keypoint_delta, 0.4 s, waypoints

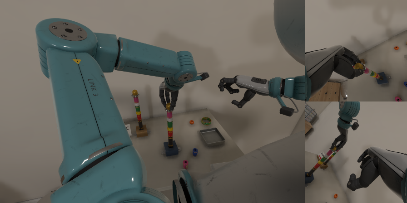R 248 323 487, -47 79 40, -61 -62 50, 30, tips 16 16 107, 16 78 107, 6 44 74. L 36 355 506, 0 100 -1, 47 -1 -88, 16, tips 16 -31 124, 25 -63 126, 6 -61 125. Base. Camera 635, -5 55 84, 100 9 0

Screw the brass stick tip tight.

R500500500497497502502503498t500500500i500500500m500500499 L499500500477501510524501487t502470487i497517494m499514493 B499500500
